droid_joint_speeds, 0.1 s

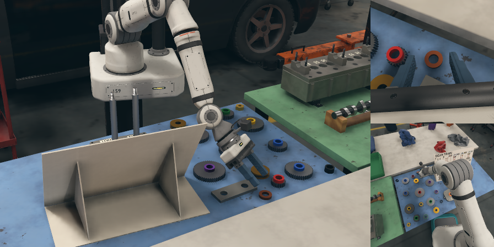R joints -19 57 89 112 24 44, 732 320 59, 49 57 -66, 76 -65 1, 53. Torso joints 493. Base. Camera 1887 -137 902, -86 18 -48, 19 98 2

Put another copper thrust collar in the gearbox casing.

[-0.02, 0.13, -0.15, 0.00, -0.02, 0.02, 0.51, -0.002, 0.000, 0.000, 0.00]
